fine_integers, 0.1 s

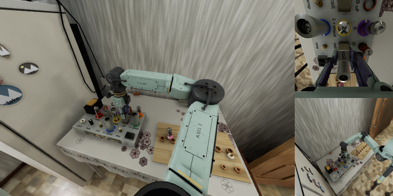R 572 298 127, 0 -1 -100, 100 10 0, 31. Base. Head 20 38. Camera 237 30 566, 74 27 -62, 34 -94 0
57239,29823,12744,21038,23223,-63,3077,0,0,0,3502,6628

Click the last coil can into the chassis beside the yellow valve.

57236,29818,12253,21122,23146,-66,2099,-10,14,-1,3510,6628
